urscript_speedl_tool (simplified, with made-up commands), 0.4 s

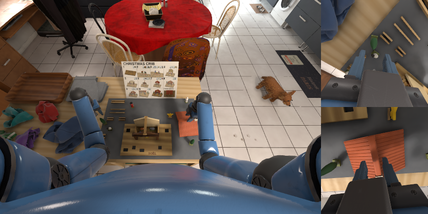R 191 793 376, -18 98 -2, -9 0 100, 37. L -413 754 377, 0 100 0, 86 0 52, 43. Base. Head 0 60. Camera 910, 0 87 50, 100 0 0

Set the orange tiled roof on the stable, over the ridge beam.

right: speedl(in_tool([-0.006, 0.005, 0.026, 0.02, 0.00, -0.02]), a=5)
right: rq_move(155)
left: speedl(in_tool([0.000, 0.000, 0.000, 0.00, 0.00, 0.00]), a=5)
left: rq_move(137)
set_base([0.000, 0.000, 0.000])
set_head([0.00, 0.00])
